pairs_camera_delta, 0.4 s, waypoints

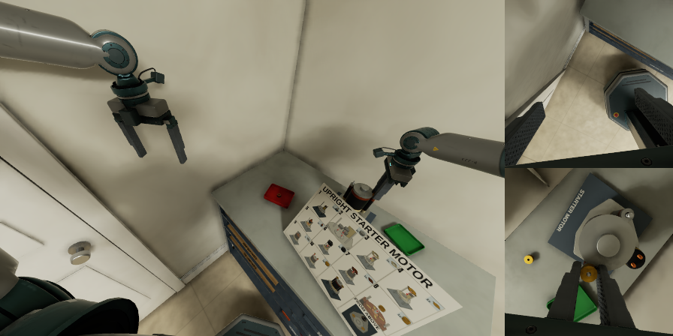R 507 106 686, 0 74 68, 41 -62 67, 23. L -274 -38 509, 0 74 68, 98 14 -16, 128. Base. Camera 1606, 0 -74 -68

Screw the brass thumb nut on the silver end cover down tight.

R: position x=+0 y=+0 z=+0 rotation rx=-0.1 ry=-41.9 rz=-38.6 grip=+15 | L: position x=+0 y=+0 z=+0 | base forward=+0 left=+0 turn_left=+0.0
